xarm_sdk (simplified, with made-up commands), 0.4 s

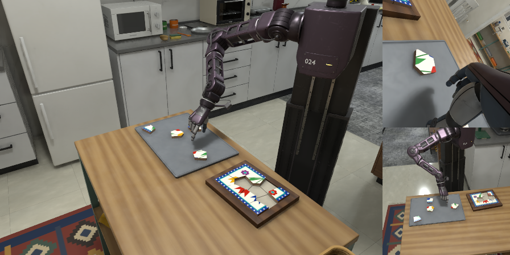R 320 -355 60, -1 -16 -99, 100 -6 0, 43, tips 13 1 104, 12 78 105, 6 36 62, -8 34 55, -18 33 50. Base. Camera 1174 198 683, -71 -49 -50, -56 83 -2
arm.set_servo_cartesian([319.6, -355.3, 60.5, -179.8, 9.0, 86.8])
arm.set_gripper_position(458)
arm.move_thumb(13.0, 1.0, 104.4)
arm.move_index(12.5, 77.8, 105.5)
arm.move_middle(5.5, 36.3, 62.1)
arm.move_ring(-8.4, 34.1, 55.4)
arm.move_little(-18.3, 32.6, 50.1)
base.move(0.0, 0.0, 0.0)

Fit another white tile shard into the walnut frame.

arm.set_servo_cartesian([250.9, -419.5, 53.2, -179.9, 23.2, 61.9])
arm.set_gripper_position(455)
arm.move_thumb(13.0, 1.1, 104.5)
arm.move_index(12.5, 77.2, 105.5)
arm.move_middle(5.5, 36.4, 61.4)
arm.move_ring(-8.5, 34.1, 54.9)
arm.move_little(-18.1, 32.6, 50.2)
base.move(0.0, 0.1, 0.0)
